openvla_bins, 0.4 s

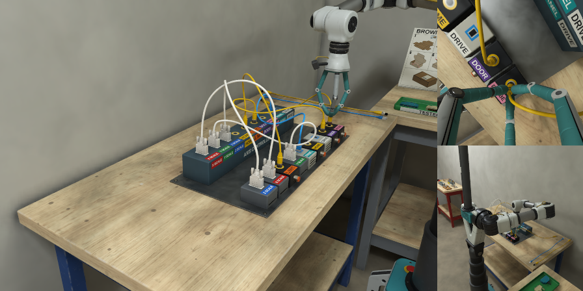R 376 -108 1316, 0 91 41, 17 -41 90, 5, tips 0 -10 198, 7 4 198, -7 4 197. Base. Camera 532, 0 -91 -41

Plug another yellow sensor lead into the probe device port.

128 138 132 128 128 128 0 128 132 127 124 125 126 132 125 126 128 128 128
